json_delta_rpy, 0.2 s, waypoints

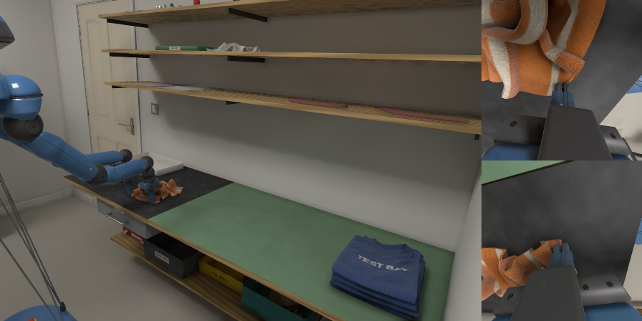R 668 -98 19, 12 0 -99, -99 -1 -12, 4. L 659 98 16, 6 0 -100, -99 -13 -6, 3. Base. Camera -309 -1417 758, 77 57 -30, 61 -79 4

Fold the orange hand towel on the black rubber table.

{"right": {"position": {"x": 0.3, "y": -1.7, "z": 20.8}, "rotation": {"roll": 0.0, "pitch": 0.4, "yaw": 0.0}, "grip": 0.00}, "left": {"position": {"x": 3.2, "y": 1.8, "z": 24.2}, "rotation": {"roll": 0.1, "pitch": -4.1, "yaw": -1.4}, "grip": 0.01}, "base": {"forward": 0.0, "left": 0.4, "turn_left": 0.0}}
